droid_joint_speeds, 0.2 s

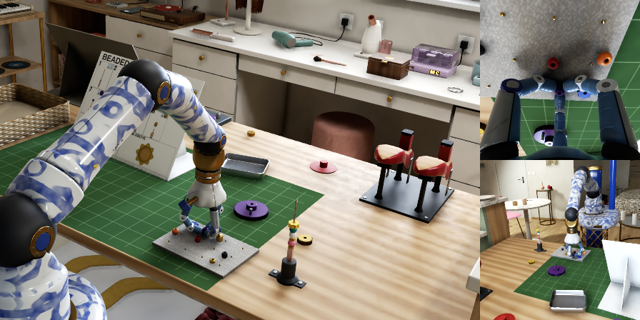R joints 12 57 3 76 -4 47 -54, 619 -97 10, 1 0 -100, 69 72 1, 13, tips 0 -15 133, 12 7 133, -13 7 133. Torso joints 541. Camera -620 -546 815, 87 26 -42, 32 -95 7

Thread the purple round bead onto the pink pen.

[0.00, 0.00, 0.00, 0.01, 0.00, 0.00, 0.00, 1.00, 0.000, 0.022, -0.008, -0.028, -0.013, -0.018, 0.028, -0.016, -0.017, 0.000]
